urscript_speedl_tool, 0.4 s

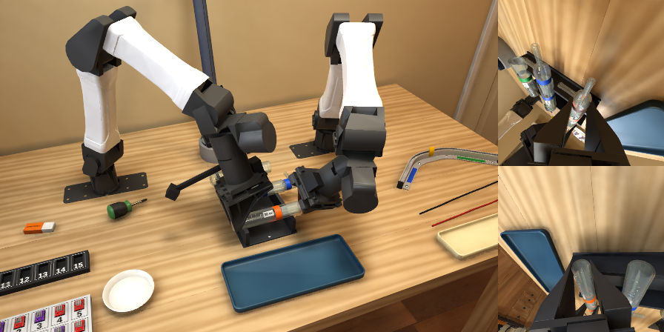R -36 570 583, 30 94 -16, -34 26 90, 30. L 117 571 638, -61 77 19, 32 46 -83, 25. Camera 617, -1 59 81, 100 1 0

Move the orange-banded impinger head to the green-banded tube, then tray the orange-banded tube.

speedl(in_tool([-0.002, 0.000, 0.001, 0.00, -0.02, 0.00]), a=5) # right
rq_move(187) # right
speedl(in_tool([0.003, 0.000, -0.002, 0.00, -0.01, 0.01]), a=5) # left
rq_move(205) # left
